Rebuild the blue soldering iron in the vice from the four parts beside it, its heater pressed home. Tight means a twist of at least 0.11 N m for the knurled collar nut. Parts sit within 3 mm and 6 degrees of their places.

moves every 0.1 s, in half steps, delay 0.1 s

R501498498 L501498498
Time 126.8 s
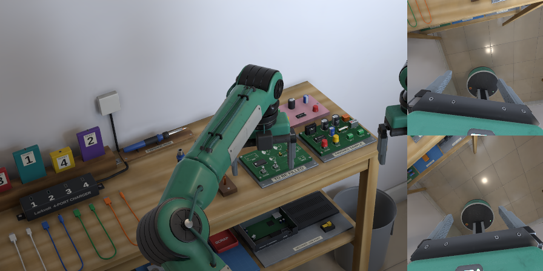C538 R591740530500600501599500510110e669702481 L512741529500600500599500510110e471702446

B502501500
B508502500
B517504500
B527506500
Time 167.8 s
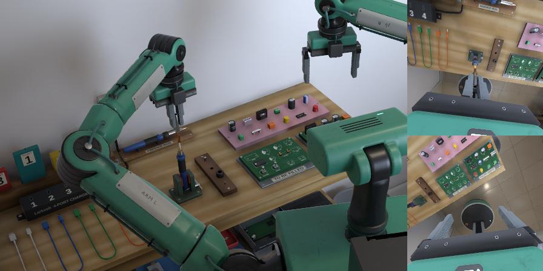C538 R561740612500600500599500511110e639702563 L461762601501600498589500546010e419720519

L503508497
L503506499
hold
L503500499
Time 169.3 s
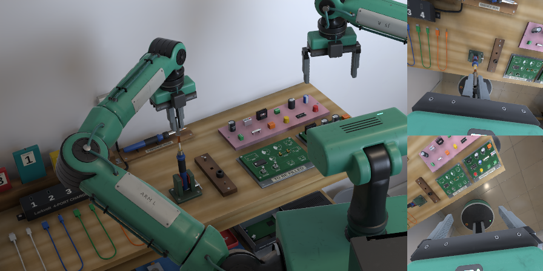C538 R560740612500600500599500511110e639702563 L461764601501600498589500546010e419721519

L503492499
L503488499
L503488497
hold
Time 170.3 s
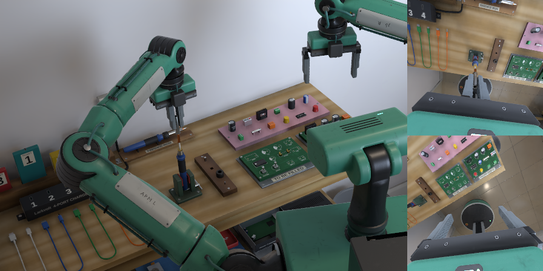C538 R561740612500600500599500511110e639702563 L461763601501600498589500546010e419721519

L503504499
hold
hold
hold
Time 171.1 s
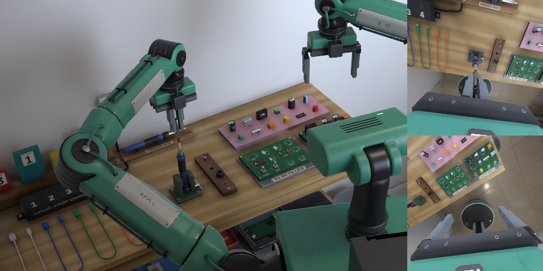C538 R560740612500600500599500511110e639702563 L461765601501600498589500546010e419722519

L503510499
L503510497
L502510496
L502508496
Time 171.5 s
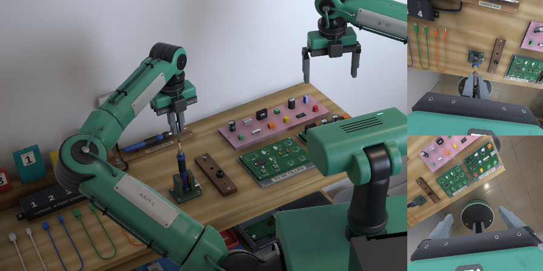C538 R561740612500600500599500511110e639702563 L461768601501600498589500546010e418723519

L503510499
L503510499
L503510499
L502508496
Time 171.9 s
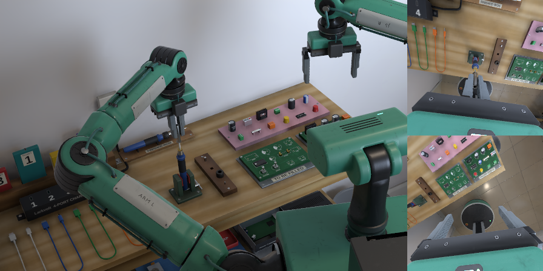C538 R561740612500600500599500511110e639702563 L461770601501600498589500546010e417724519

L502508496
L503508499
L503510499e503498503
L503510499
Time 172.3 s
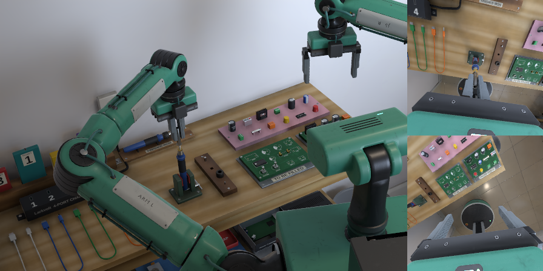C538 R560740612500600500599500511110e639702563 L461773601501600498589500546010e417725519

L503508497
L503508497
L501510498
L501510498
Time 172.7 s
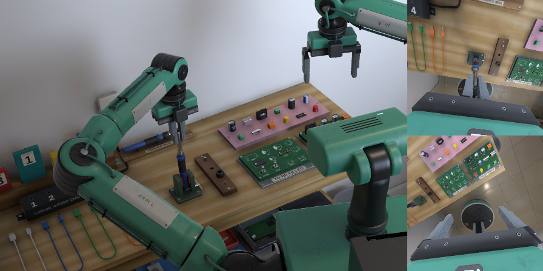C538 R561740612500600500599500511110e639702563 L461775600501600498589500546010e417725519

L501506498
L503502497
hold
hold
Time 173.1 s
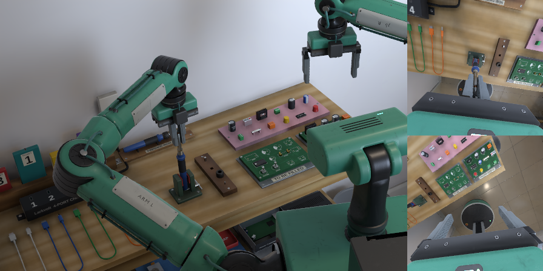C538 R561740612500600500599500511110e639702563 L461776600501600498589500546010e417726519

hold
L501496498500500500532
hold
hold
hold
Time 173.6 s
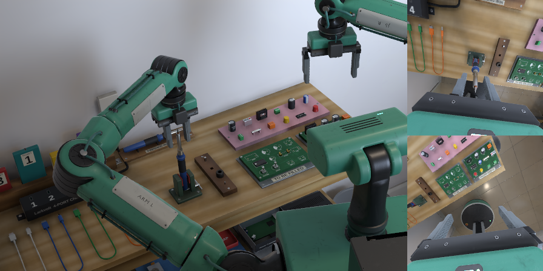C538 R560740612500600500599500511110e639702563 L461776600501600498589500546042e417726519

hold
hold
Le508486501
Le518466495
L503498497e526450491
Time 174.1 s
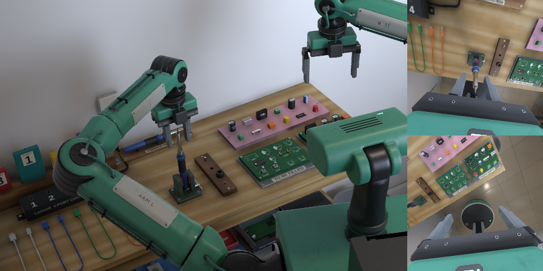C538 R560740612500600500599500511110e639702563 L461776600501600498589500546042e417725519

Le530446491
Le536444492
Le540446493
Le542446494
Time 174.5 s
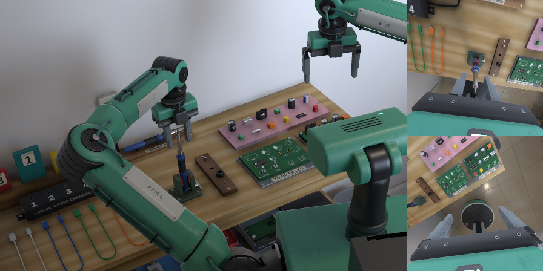C538 R561740612500600500599500511110e639703563 L461777600501600498589500546042e425711516

Le531462498
hold
hold
hold
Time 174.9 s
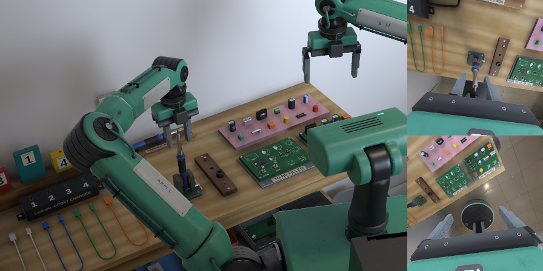C538 R561740612500600500599500511110e639702563 L461776600501600498589500545042e428706515

L501482498e496506505
L503464499e489514504
L503440499502500501500e485520504
L506424501e488520508
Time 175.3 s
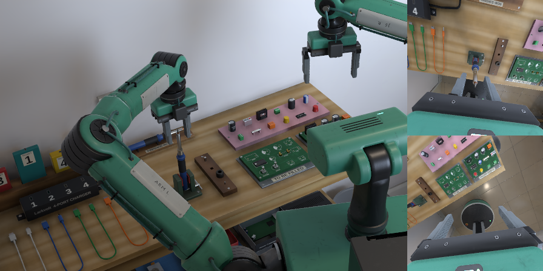C538 R561740612500600500599500511110e639702563 L461770601501600498589500545042e426708515

L524416510e500518526
L548424521e520506544
L573458534
L589494541501500503500
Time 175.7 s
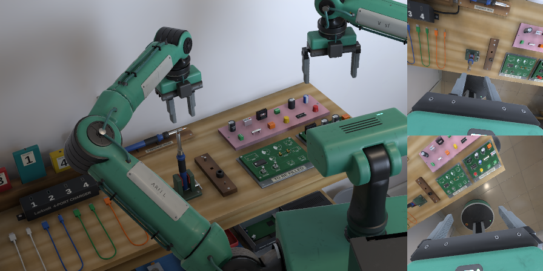C538 R560740612500600501599500511110e639702563 L469756605501600499589500546042e429709521

L587536540e538514569
L573562534
L547588523
L528600512503500499500
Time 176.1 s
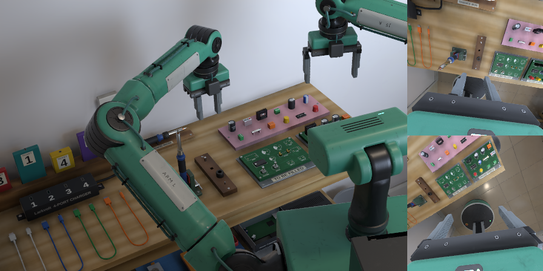C538 R561740612500600500599500511110e639702563 L484768612500600499589501546042e435713533

L512606503e491534525
L504604500e489538521
L503606497e480558526
L501606498
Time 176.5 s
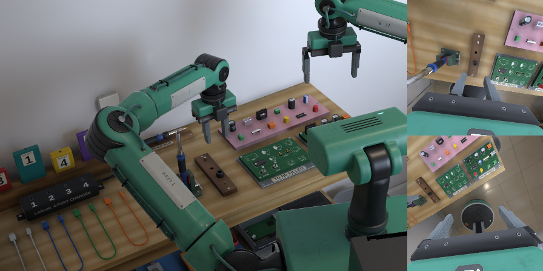C538 R561740611500600501599500511110e639702563 L486790613500600500589500546042e432722538

L498596499
L501584498502500501500
L503560497
L502540496
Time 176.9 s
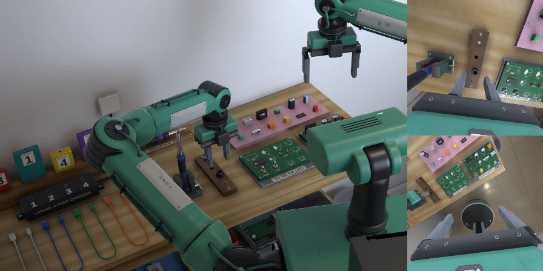C538 R561740612500600500599500511110e639702563 L485808613500600500589500546042e430730542

L501518498
hold
hold
hold
L501508498
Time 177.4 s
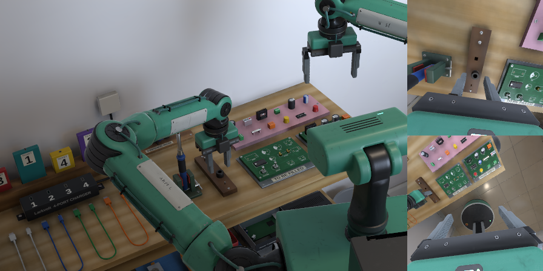C538 R561740612500600500599500511110e639702563 L485811613500600500589500546042e430731542

L501520498
L501528498
L501524498
L501514498
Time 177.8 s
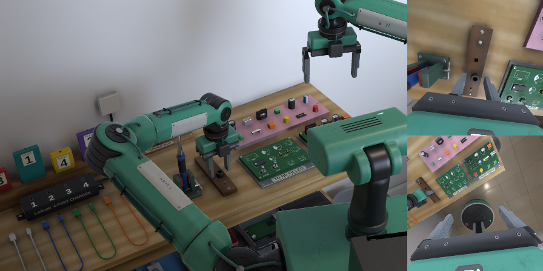C538 R561740612500600500599500511110e639702563 L485816613500600500589500546042e430734543

hold
hold
L503496499500500500474
hold
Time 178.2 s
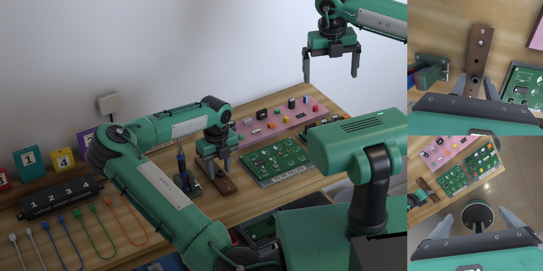C538 R561740612500600500599500511110e639702563 L485816613500600500589500546036e430734543

hold
hold
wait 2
L501486498
L501470498500496500500
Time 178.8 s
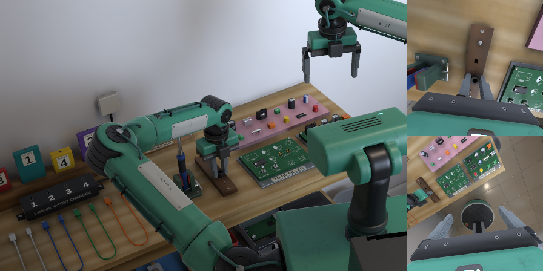C538 R561740612500600500599500511110e639702563 L485816613500600500589500546021e430734543

L501446498500484500500
L501428498500470500500
L501406498500452500500
L501394498500436500500e514450482
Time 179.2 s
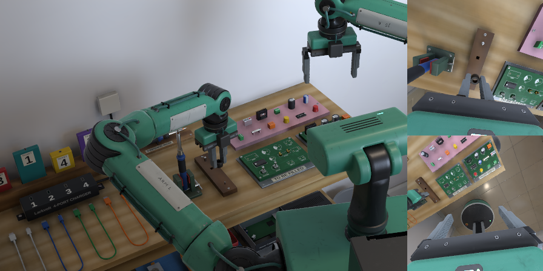C538 R561740612500600500599500511110e639702563 L485802613500600500578500563021e430728540

L501386498500428500500e521442481
L501386498499428502500e524444480
L495388496499430502500e522450479
L488390493501428503500e519452476
